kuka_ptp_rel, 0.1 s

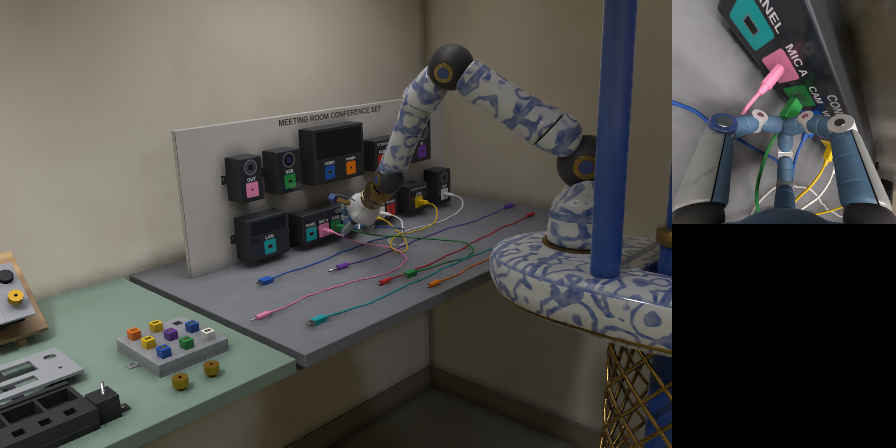R joints -27 48 -17 105 34 -19 51, 691 77 49, 75 -13 -64, 20 -89 42, 0, tips 0 -9 133, 5 3 131, -8 6 134. Torso joints 513. Base. Camera -556 1262 526, 71 -65 -26, -69 -73 -5

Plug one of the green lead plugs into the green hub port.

PTP_REL {A1 0.25, A2 0.19, A3 0.08, A4 -0.30, A5 -0.15, A6 0.08, A7 0.01}
GRIP(0.0)
